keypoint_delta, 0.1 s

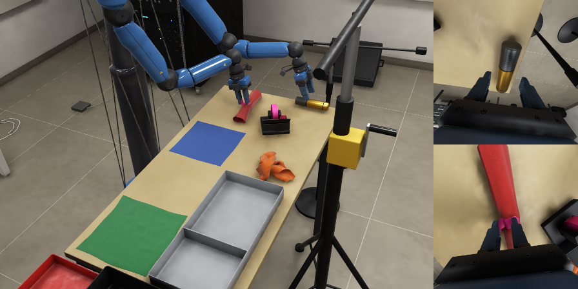R 63 1116 1803, 18 98 -10, 87 -21 -45, 26. L 367 1096 1805, 30 94 -15, 47 -1 88, 62. Base. Camera 1165, -4 60 80, 100 6 0

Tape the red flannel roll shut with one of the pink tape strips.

R506502497499500500499500500 L500500500
